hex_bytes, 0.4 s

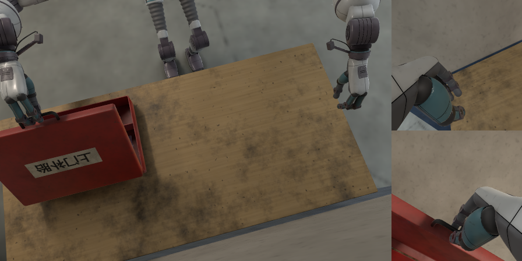R -513 815 301, 11 86 -50, 21 -52 -83, 1, tips 22 46 153, 30 68 154, 5 68 154. L 502 1027 431, -9 98 -17, -30 14 95, 22, tips 22 -37 153, 30 -80 154, 6 -79 154. Base. Camera 2020, -3 96 29, 100 4 0

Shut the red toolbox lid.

8017C17FC7E180A7FCFFF800800800800800800800800800800800800800800800D07800800800800800800800800800800800800
